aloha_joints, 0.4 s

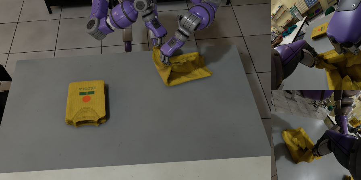R joints 112 15 -54 109 -122 98 -140, 503 63 190, 0 0 -100, 79 61 0, 0, tips 13 41 125, 22 48 125, 3 52 127, -13 47 122. L joints 123 32 -65 75 95 -78 -22, 624 84 191, 0 0 -100, -43 90 0, 0, tips 19 -44 122, 22 -60 127, 5 -56 126, -12 -50 122. Torso joints 275. Base. Camera 1510 -94 1237, -57 1 -82, 9 99 -6
[2.142, 0.562, -1.126, 1.312, 1.660, -1.365, -0.390, 0.00, 0.019, -0.044, 0.122, 0.022, -0.060, 0.127, 0.005, -0.056, 0.126, -0.012, -0.050, 0.122, 1.948, 0.263, -0.945, 1.902, -2.124, 1.707, -2.441, 0.00, 0.013, 0.041, 0.125, 0.022, 0.048, 0.125, 0.003, 0.052, 0.127, -0.013, 0.047, 0.122, 0.275, 0.000, 0.000, 0.000]

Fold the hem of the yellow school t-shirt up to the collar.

[2.146, 0.631, -1.138, 1.310, 1.720, -1.378, -0.475, 0.00, 0.021, -0.079, 0.100, 0.019, -0.032, 0.113, 0.005, -0.042, 0.118, -0.012, -0.049, 0.122, 2.016, 0.208, -1.040, 1.870, -2.115, 1.663, -2.354, 0.00, 0.022, 0.086, 0.098, 0.017, 0.023, 0.111, 0.005, 0.035, 0.117, -0.013, 0.047, 0.122, 0.275, 0.000, 0.000, 0.000]
